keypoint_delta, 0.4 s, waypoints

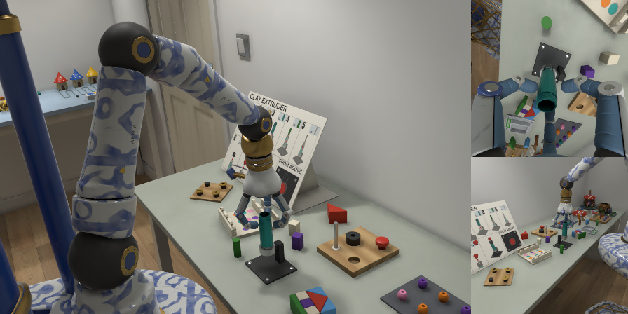R 19 570 899, 3 100 -4, 94 -2 35, 41, tips 0 -28 132, 25 14 133, -24 15 132. Base. Camera 1494, -4 40 92, 100 9 0

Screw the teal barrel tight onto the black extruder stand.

R495501497539499467467500549t500500500i499501500m500500500 B500500500
